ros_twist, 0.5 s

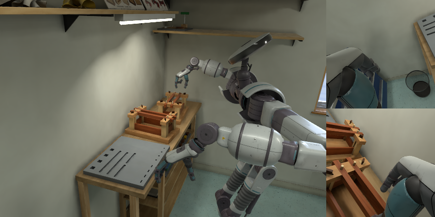R 349 -805 283, 4 1 -100, 99 16 4, 38, tips 22 18 153, 21 98 155, 9 54 93. L 479 497 266, 0 0 -100, -100 0 0, 119, tips 22 14 152, 30 -130 154, 6 -130 154. Base. Camera 563 1358 920, -2 -93 -37, -100 2 2

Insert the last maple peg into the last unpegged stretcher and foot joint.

right_twist: {linear: {x: -0.076, y: -0.157, z: 0.057}, angular: {x: -0.02, y: 0.05, z: -0.05}}
right_gripper: {position: 0.038}
right_thumb: {thumb_x: 0.000, thumb_y: 0.000, thumb_z: 0.000}
right_index: {index_x: 0.000, index_y: 0.000, index_z: 0.000}
right_middle: {middle_x: 0.000, middle_y: 0.000, middle_z: 0.000}
left_twist: {linear: {x: 0.000, y: 0.000, z: 0.000}, angular: {x: 0.00, y: 0.00, z: 0.00}}
left_gripper: {position: 0.119}
left_thumb: {thumb_x: 0.000, thumb_y: 0.000, thumb_z: 0.000}
left_index: {index_x: 0.000, index_y: 0.000, index_z: 0.000}
left_middle: {middle_x: 0.000, middle_y: 0.000, middle_z: 0.000}
cmd_vel: {linear: {x: 0.000, y: 0.000}, angular: {z: 0.000}}
